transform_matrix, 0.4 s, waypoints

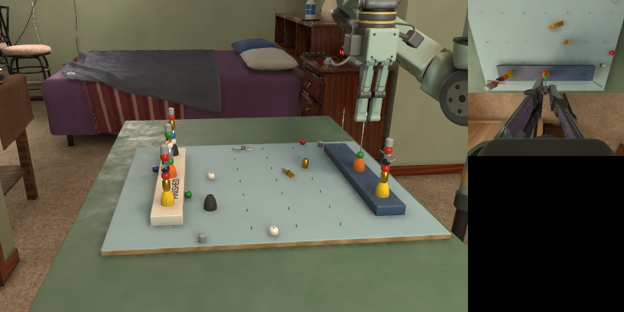R 473 46 146, 0 0 -100, 0 -100 0, 10. Base. Camera 774 783 355, -7 -93 -37, -100 8 0
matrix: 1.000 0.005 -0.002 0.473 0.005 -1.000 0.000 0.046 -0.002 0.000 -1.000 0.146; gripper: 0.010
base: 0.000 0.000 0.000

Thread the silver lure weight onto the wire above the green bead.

matrix: 1.000 0.005 -0.001 0.473 0.005 -1.000 0.001 0.046 -0.001 -0.001 -1.000 0.141; gripper: 0.008
